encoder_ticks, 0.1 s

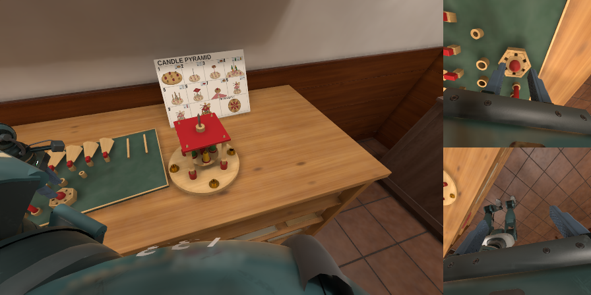R joints -16 142 42 83 -40 107 -152, 386 -286 534, 0 0 -100, 0 -100 0, 110. L joints 89 120 -110 102 -94 70 -65, 173 609 84, 0 0 -100, -73 -68 1, 40. Torso joints 446. Base. Head 23 46. Camera 103 31 555, 64 27 -72, 39 -92 0
1871,3664,2531,2995,1590,3264,324,110,3060,3413,800,3208,981,2846,1314,40,446,0,0,2048,2308,2570

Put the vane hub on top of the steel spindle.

1870,3664,2531,2995,1590,3264,324,110,3065,3416,791,3194,984,2840,1294,40,446,0,0,2048,2306,2569
